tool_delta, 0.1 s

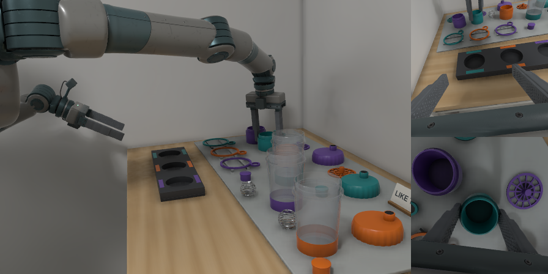R 197 382 1327, 6 100 8, 82 0 -57, 73. L -302 295 1236, 85 50 17, 19 0 -98, 128. Base. Camera 427, -2 26 96, 100 7 0

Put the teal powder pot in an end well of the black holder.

R497495485500500500497 L500500500500500500500 B500500500
